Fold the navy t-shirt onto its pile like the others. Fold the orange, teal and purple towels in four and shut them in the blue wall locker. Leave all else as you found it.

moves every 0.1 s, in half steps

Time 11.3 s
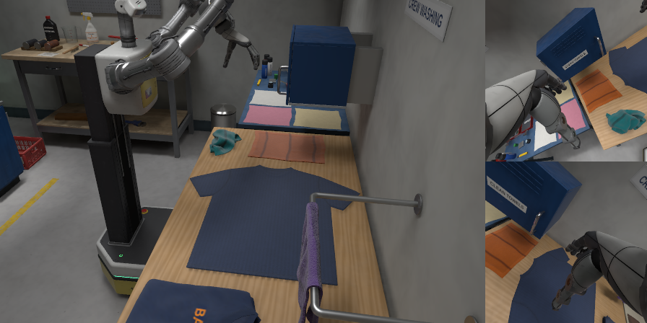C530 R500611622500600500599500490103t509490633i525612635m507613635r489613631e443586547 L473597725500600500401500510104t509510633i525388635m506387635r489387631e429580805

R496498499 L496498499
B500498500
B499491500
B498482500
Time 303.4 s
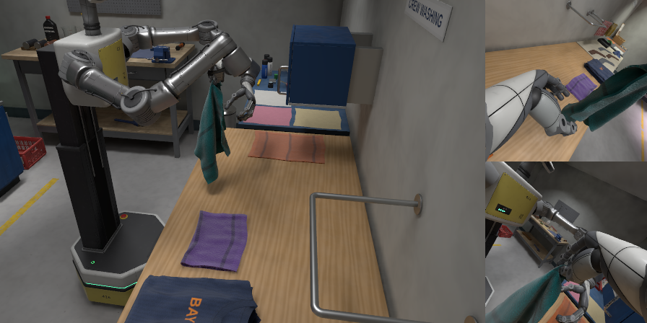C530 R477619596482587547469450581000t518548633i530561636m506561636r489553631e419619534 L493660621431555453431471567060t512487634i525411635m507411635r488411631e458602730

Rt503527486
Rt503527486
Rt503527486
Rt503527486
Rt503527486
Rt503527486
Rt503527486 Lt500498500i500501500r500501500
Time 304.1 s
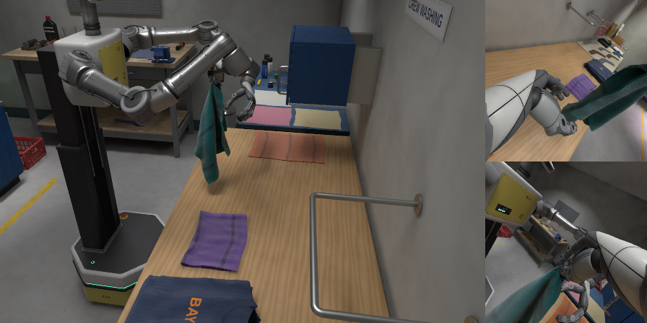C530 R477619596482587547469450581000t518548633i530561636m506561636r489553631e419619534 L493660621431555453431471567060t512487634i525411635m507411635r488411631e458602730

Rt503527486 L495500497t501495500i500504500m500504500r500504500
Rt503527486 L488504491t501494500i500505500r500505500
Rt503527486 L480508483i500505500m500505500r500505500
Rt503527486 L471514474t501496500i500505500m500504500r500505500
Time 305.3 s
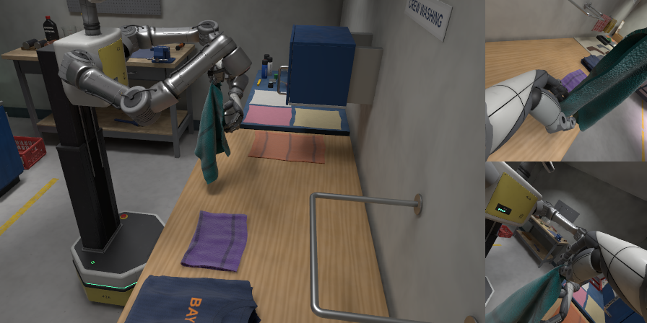C530 R477619596482587547469450581000t518548633i530561636m506561636r489553631e419619534 L480670609431555453431471566041t514477634i525420635m506420635r488419631e459601723

Rt503527486
Rt503527486
R497498503t503527486
Rt503527486
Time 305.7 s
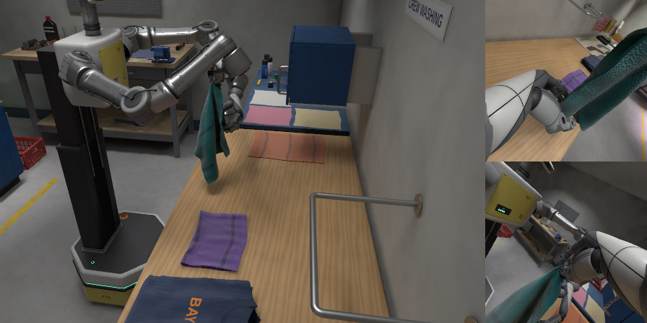C530 R477619596482587547469450581000t518548633i530561636m506561636r489553631e419619534 L480670610431555453431471566042t514478634i525420635m506420635r488419631e459601724

Rt503527486
Rt503527486
Rt503527486
Rt503527486
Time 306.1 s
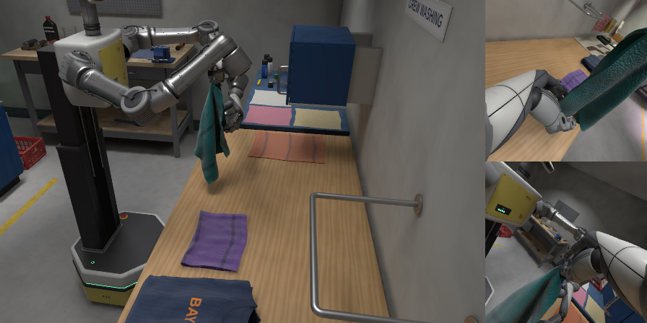C530 R477619596482587547469450581000t518548633i530561636m506561636r489553631e419619534 L480670609431555453431471567042t514478634i525420635m506420635r488419631e459601724

Rt503527486
Rt503527486
Rt503527486
Rt503527486
Rt503527486
Rt503527486
Rt503527486 Lt500499500i500502500m500502500r500502500
Rt503527486 Lt501496500i500504500m500504500r500505500
Rt503527486 Li500504500
Rt503527486 Lt501496500i500504500m500504500r500505500
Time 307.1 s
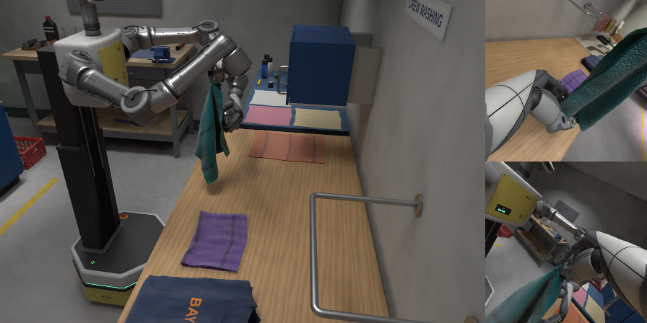C530 R477619596482587547469450581000t518548633i530561636m506561636r489553631e419619534 L480670609431555453431471567036t514475634i525423635m506423635r488423631e459601724

Rt503527486 Lt500497500i500504500m500504500r500505500
Rt503527486 Lt500497500i500504500m500504500r500505500
Rt503527486 Lt500497500i500504500m500504500r500505500
Rt503527486 Lt501497500i500504500m500504500r500505500
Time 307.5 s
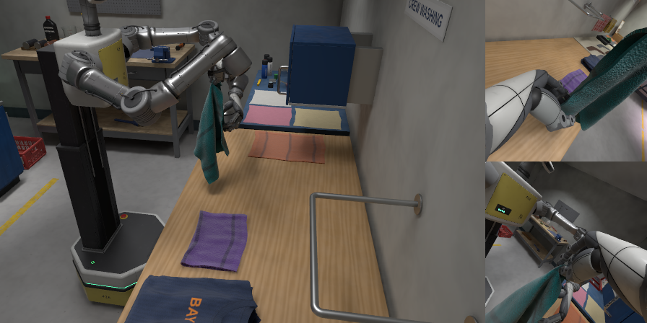C530 R477619596482587547469450581000t518548633i530561636m506561636r489553631e419619534 L480670609431555453431471567028t515472634i525428635m506428635r488429631e459601724

Rt503527486 Lt501497500i500504500m500504500r500505500
Rt503527486 Lt501497500i500504500m500504500r500505500
Rt503527486 Lt501497500i500504500m500504500r500505500
Rt503527486 Lt501497500i500504500m500504500r500505500
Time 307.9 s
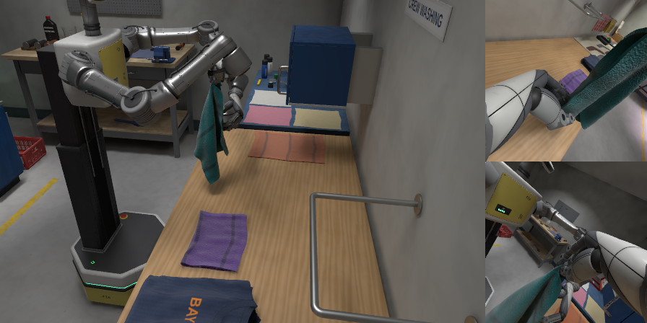C530 R477619596482587547469450581000t518548633i530561636m506561636r489553631e419619534 L480670609431555453431471567019t515468634i525433635m506433635r488435631e459601724

Rt503527486 Lt501496500i500505500m500504500r500505500
Rt503527486 Li500505500m500504500r500505500
Rt503527486 Lt501496500i500505500m500504500r500505500
Rt503527486 Li500505500m500504500r500505500
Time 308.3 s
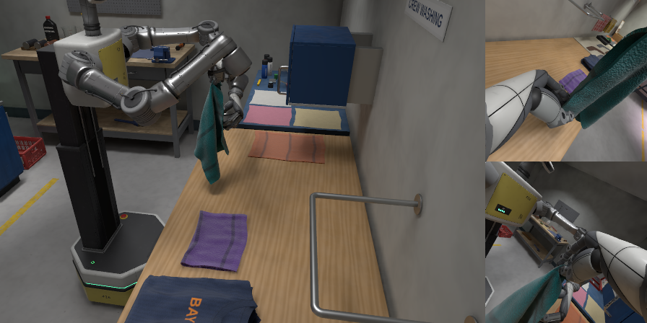C530 R477619596482587547469450581000t518548633i530561636m506561636r489553631e419619534 L480670609431555453431471567010t516464634i525439635m506438635r488442631e459601724

Rt503527486 Lt501497500i500505500m500504500r500505500
Rt503527486 Lt501497500i500505500m500504500r500505500
Rt503527486 Lt501496500i500505499m500504500r500504500
Rt503527486 Li500506499m500505500
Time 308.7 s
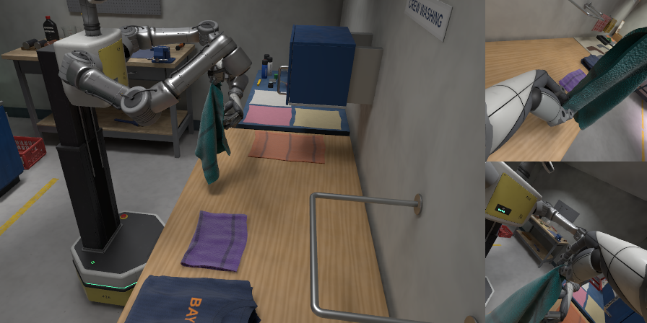C530 R477619596482587547469450581000t518548633i530561636m506561636r489553631e419619534 L480670609431555453431471567002t517461634i525444636m506443635r488448632e459601724

Rt503527486 Lt501496500m500505500
Rt503527486 Lt501495500m500505500
Rt503527486 Lt501495499i498503499m500502499
Rt503527486 Lt502481494i496511496m499506497
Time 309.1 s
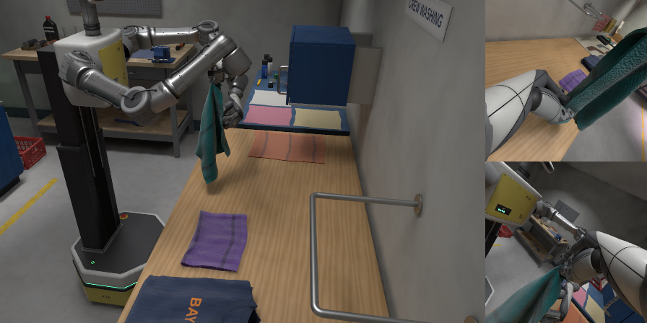C530 R477619596482587547469450581000t518548633i530561636m506561636r489553631e419619534 L480670609431555453431471567000t516462635i526446636m507445637r488449632e459601724

Rt503527486 Lt504468487i495518492m499510494
Rt503527486 Lt505462482i494521489m499512493
Rt503527486 Lt505463483
Rt503527486 Lt505464483
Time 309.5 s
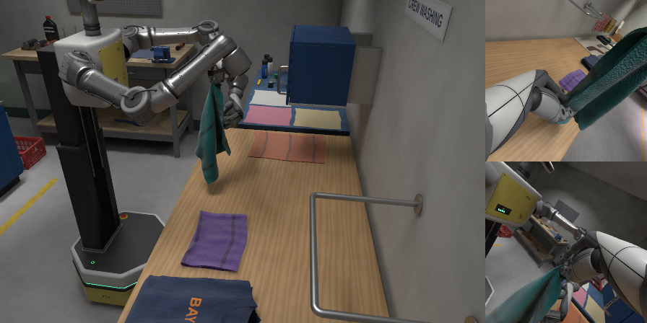C530 R477619596482587547469450581000t518548633i530561636m506561636r489553631e419619534 L480670609431555453431471567000t517459635i525446636m506446635r488449632e459601724

Rt503527486 Lt504465483i494521490m499511494
Rt503527486 Lt504465483
Rt503527486 Lt504465483
Rt503527486 Lt504465483
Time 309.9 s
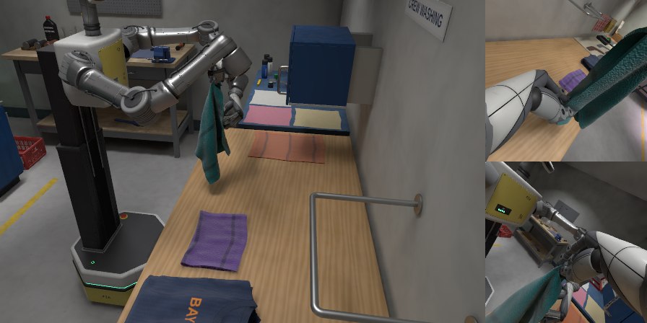C530 R477619596482587547469450581000t518548633i530561636m506561636r489553631e419619534 L480670609431555453431471567000t517459635i526446636m504446635r488449632e459601724

Rt503527486 Lt504465483
Rt503527486 Lt504465483
Rt503527486 Lt504465483
Rt503527486 Lt504465483
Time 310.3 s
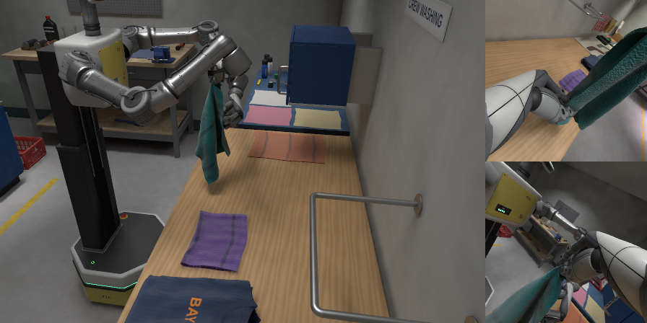C530 R477619596482587547469450581000t518548633i530561636m506561636r489553631e419619534 L480670609431555453431471567000t517459635i526446636m504447635r488449632e459601724

Rt503527486 Lt504465483
Rt503527486 Lt504465483
Rt503527486 Lt504465483
Rt503527486 Lt504465483
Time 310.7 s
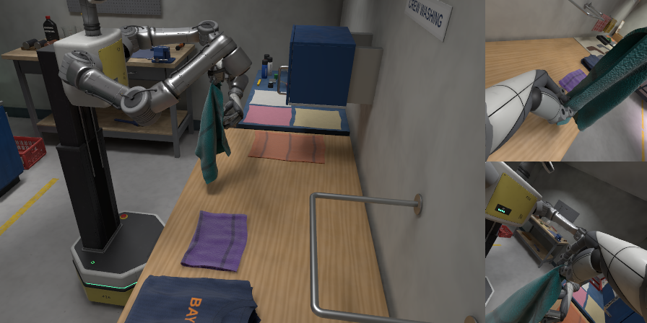C530 R477619596482587547469450581000t518548633i530561636m506561636r489553631e419619534 L480670609431555453431471567000t517459635i526446636m504447635r488449632e459601724

Rt503527486 Lt504465483
Rt503527486 Lt504465483
Rt503527486 Lt504465483
Rt503527486 Lt504465483
Rt503527486 Lt504465483
Rt503527486 Lt504465483
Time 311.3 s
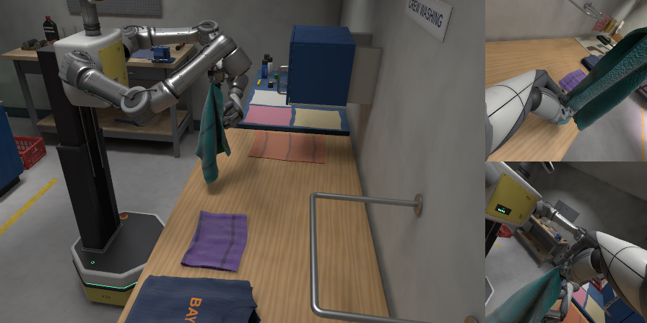C530 R477619596482587547469450581000t518548633i530561636m506561636r489553631e419619534 L480670609431555453431471567000t517459635i526446636m504447635r488449632e459601724

Rt503527486 Lt504465483
Rt503527486 Lt504465483
Rt503527486 Lt504465483
Rt503527486 Lt504465483
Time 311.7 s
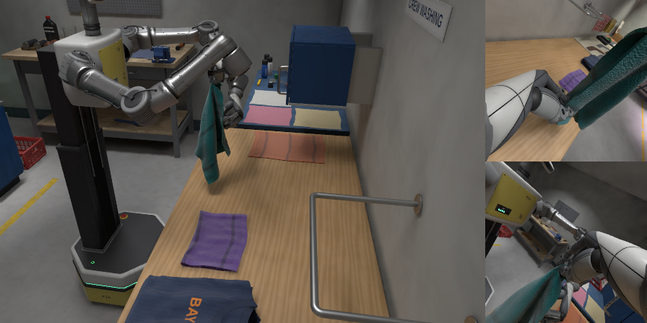C530 R477619596482587547469450581000t518548633i530561636m506561636r489553631e419619534 L480670609431555453431471567000t517459635i526446636m504447635r488449632e459601724

Rt503527486 Lt504465483
Rt503527486 Lt504465483
Rt503527486 Lt504465483
Rt503527486 Lt504465483
Rt503527486 Lt504465483
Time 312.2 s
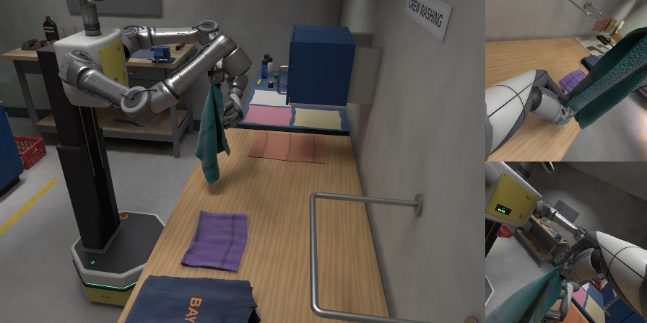C530 R477619596482587547469450581000t518548633i530561636m506561636r489553631e419619534 L480670609431555453431471567000t517459635i526446636m504447635r488449632e459601724

Rt503527486 Lt504465483e502534507
Rt503527486e506498508 Lt504465483e497566520
Rt503527486 L497500503t504465483e494586525
Rt503527486 L497500503t504465483e491592520
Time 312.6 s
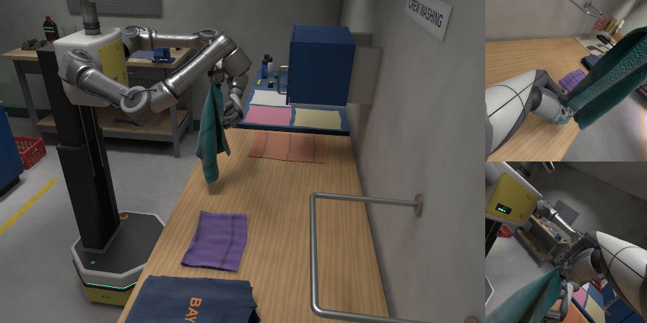C530 R477619596482587547469450581000t518548633i530561636m506561636r489553631e419619534 L480670610431555453431471567000t517459635i526446636m504447635r488449632e459611728

Rt503527486 Lt504465483e489592510
Rt503527486 Lt504465483e484598504
Rt503527486 Lt504465483e481600495
Rt503527486 Lt504465483e477604486
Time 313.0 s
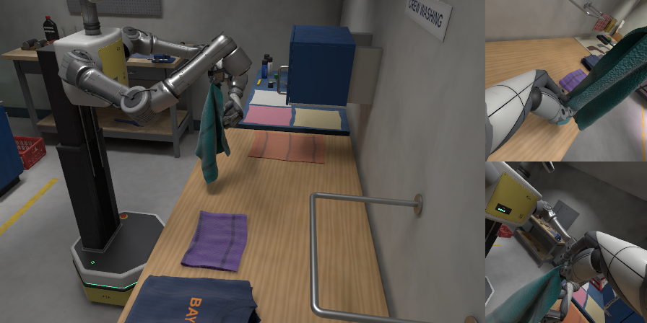C530 R477619596482587547469450581000t518548633i530561636m506561636r489553631e419619534 L480670610431555453431471566000t517459635i526446636m504447635r488449632e455631730

Rt503527486 Lt504465483e474594479
Rt503527486 Lt504465483e484556482
Rt503527486 L498498501t504465483
Rt503527486 Lt504465483
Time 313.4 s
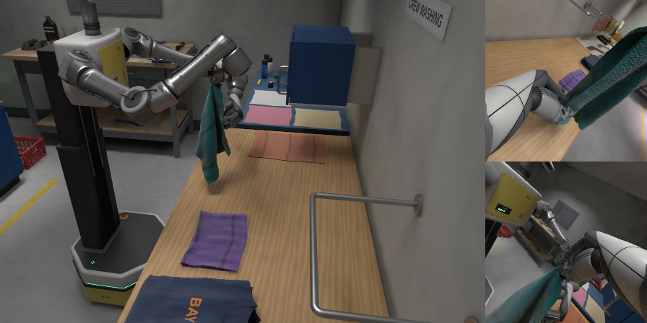C530 R477619596482587547469450581000t518548633i530561636m506561636r489553631e419619534 L480670610431555453431471566000t517459635i526446636m504447635r488449632e452643728

Rt503527486 Lt504465483
Rt503527486 Lt504465483
Rt503527486 Lt504465483
Rt503527486 Lt504465483
R498496501t503527486 L499496504502500499500t504465483
R500494502498504500500t503527486 L500492508505500497500t504465483
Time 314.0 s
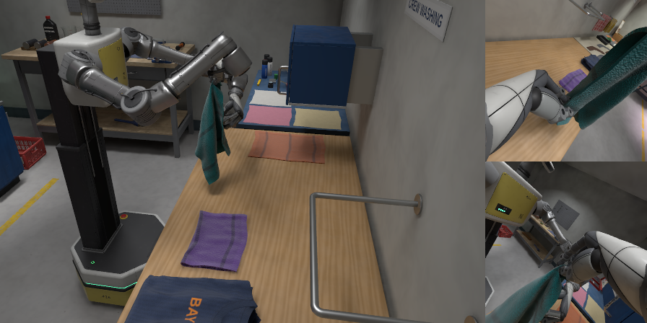C530 R477619596482587547469450581000t518548633i530561636m506561636r489553631e419619534 L480670610431555453431471566000t517459635i526446636m504447635r488449632e452642728

R501492502498508500500t503527486 L503488513509500496500t504465483
R501492502500510500500t503527486e497492495 L504488516512500495500t504465483
R502492500500510500500t503527486 L506486518512502493500t504465483
R502492500498510500500t503527486 L506484518513502491500t504465483
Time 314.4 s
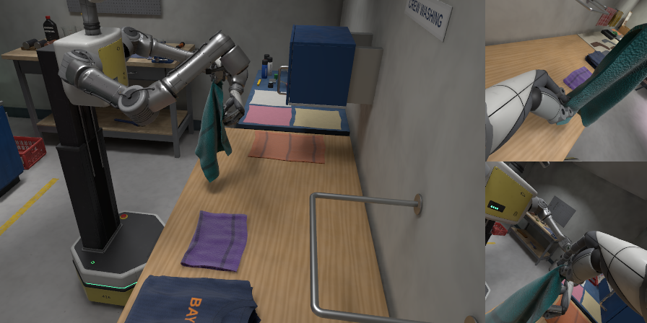C530 R478618596485587547475450583000t518548633i530560636m506561637r489553631e417618532 L481668613433561458430468564000t517459635i526446636m504447635r488449632e453638729

R502492500498512500500t503527486 L507482520513500491500t504465483
R504492501498514500500t503527486 L507482520515500491500t504465483
R504492501498514500500t503527486 L507482522516502492500t504465483
R504494501498514500500t503527486 L508480525516502492500t504465483
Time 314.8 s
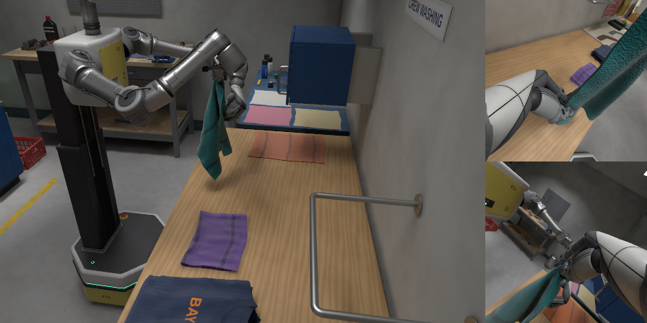C530 R480617596490588547483452586000t518548633i530560636m506561637r489553631e415617530 L484665617437570465428466561000t517459635i526446636m504447635r488449632e455631730

R504494499498514501500t503527486 L508478525517502490500t504465483
R504494499498514501500t503527486r500499500 L508476525517502490500t504465483
R504496499498516500500t503527486 L510476527517502490500t504465483
R504498499498518500500t503527486 L511476530519502490500t504465483
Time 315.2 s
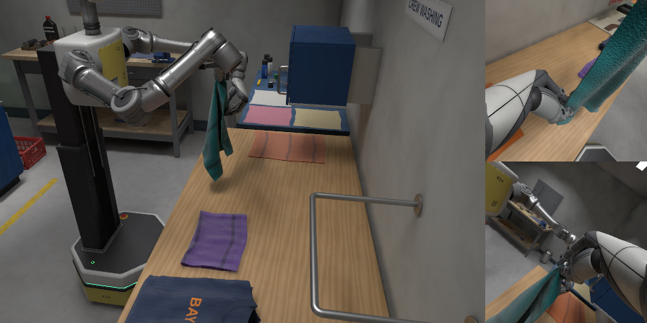C530 R481616595495588547493453588000t518548633i530560636m506561637r489553632e413617527 L486661623442578475427464558000t517459635i526446636m504447635r488449632e457623731

R504498499498518500500t503527486 L509476529517500488500t504465483
R504500499498516500500t503528486 L509474529516496485500t504465483
R506502500498516500500t503528486 L509474531513494483500t504465483
R506504501498518500500t503528486i492481492 L509474531511494480500t504465483
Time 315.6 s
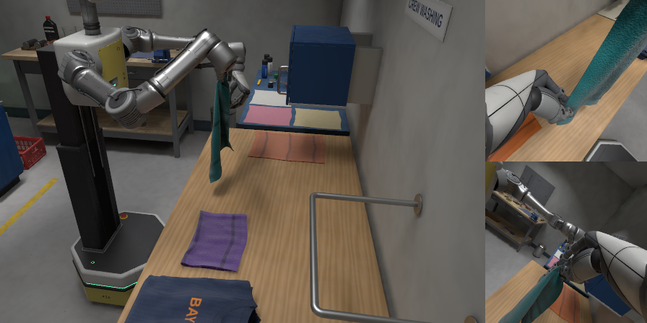C530 R483617594500589546504455589000t518548633i530560636m506561637r489553632e410617524 L489656629451586483422465551000t517459635i526446636m504447635r488449632e457616733

R506506501498518500500t503528485 L509472531509494480500t504465483
R506506501498518500500t503528485e486498488 L509472531509492480500t504465483
R506508500498518500500t503528485i492480491m500486493 L509474531509492480500t504465483
R506510501498518500500t503528485 L507474529509492480500t504465483
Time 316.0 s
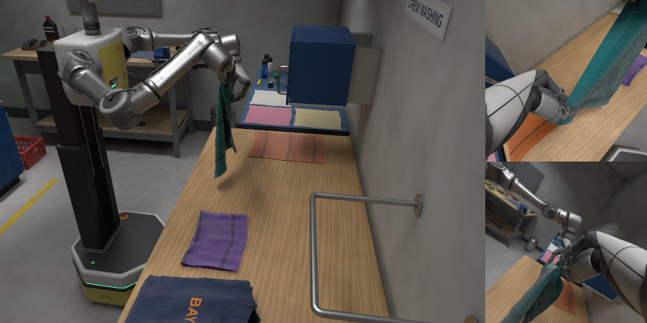C530 R485619594506590544516456588000t518548633i531559636m507561637r489553632e406617521 L492651635466593487414475545000t517459635i526446636m504447635r488449632e456611737

R508512502498520501500t503528485i491481492m499486493 L508474527509492480500t504465483
R507514504498518501500t503529485i490483492 L508474527509492480500t504465483
R507516506496518499500t503529485r500499500 L508476527507492479500t504465483
R509516506496518499500t503529485 L508476525507492479500t504465483
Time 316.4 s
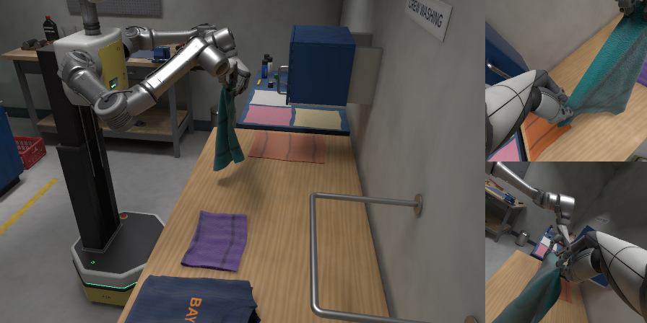C530 R488622594511591541528458586000t518548633i532558635m506561637r489553632e403618519 L495646641481598491409486538000t517459635i526446636m504447635r488449632e455607741

R506514508498518500500t503529485 L507478522505492479500t504465483
R506516508498516500500t503529485 L507480522501490480500t504465483
R506516508498516500500t503529485 L504482524497490479500t504465483
R508518510498516500500t503529485 L505482522495492478500t504465483
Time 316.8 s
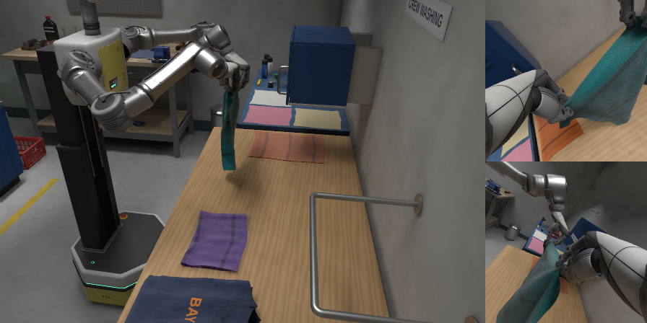C530 R490626595516591538539459583000t518548633i532558635m506562637r489552632e401618517 L498642645498600492405500531000t517459635i526446636m504447635r488449632e454606745

R508516510498516500500t503529485 L505484520495492478500t504465483
R506514510498516500500t503529485 L506486518497492479500t504465483
R506514510498516500500t503529485e499492498 L506488518499492481500t504465483
R506514508496514499500t503529485e502494500 L504488516496492483500t504465483
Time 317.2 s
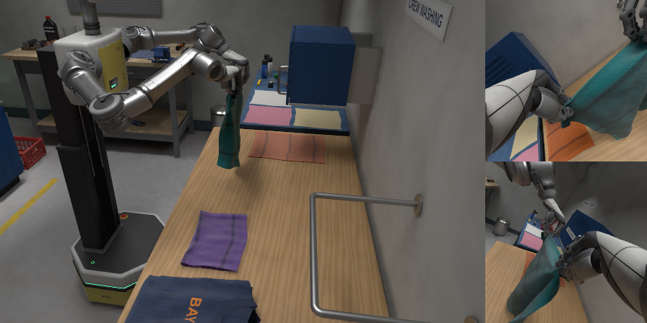C530 R493630597520592535548460578000t518548633i532558635m506562637r489552632e399618516 L500639649514599490405516525000t517459635i526446636m504447635r488449632e453607748

R506512510496514499500t503529485 L504488516496492483500t504465483
R506512510498514500500t503529485 L504490516498494483500t504465483
R504512507498512500500t503529485 L503492513498494483500t504465483
R504510507498510500500t503529485 L501492511498494485500t504465483e499506504
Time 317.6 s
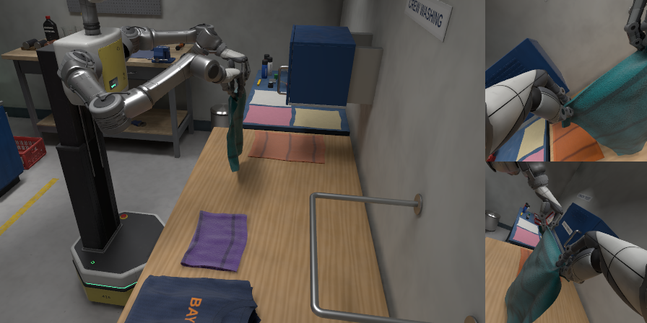C530 R494633599523592531555461574000t518548633i532558635m507563637r489552632e399618517 L502636651527596489406529520000t517459635i526446636m504447635r488449632e452609750

R504508507498510500500t503529485e507510506 L501494511497494487500t504465483e497504505
R504506507498510500500t503529485e509498506 L503492511499496487500t504465483
R500504506498508500500t503529485m499484492 L502494509498496491500t504465483
Rt503529485 L499498506499498496500t504465483
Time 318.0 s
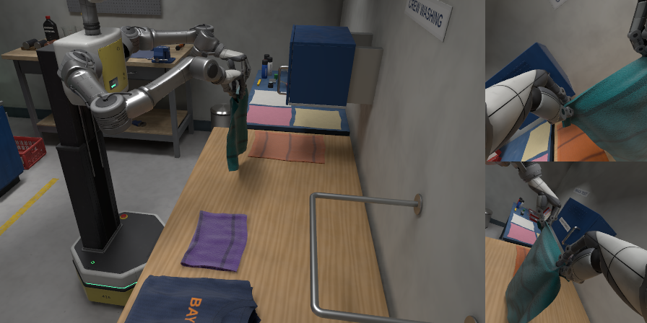C530 R496635601525592529560462570000t518548633i532558635m507563637r489552632e400619517 L503635653535593488408537516000t517459635i526446636m504447635r488449632e451610751

Rt503529485 Lt504465483
Rt503529485 Lt504465483
Rt503529485 Lt504465483
Rt503529485 Lt504465483
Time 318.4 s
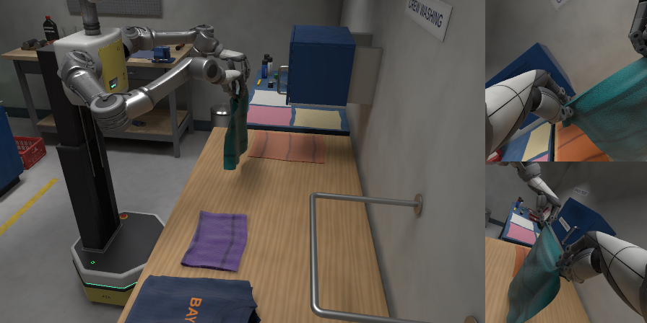C530 R496635601525592529560462570000t518548633i532558635m506563637r489552632e400619517 L503635653536593489409537516000t517459635i526446636m504447635r488449632e451610751

Rt503529485 Lt504465483
R499498498t503529485 Lt504465483
Rt503529485 Lt504465483
Rt503529485 Lt504465483
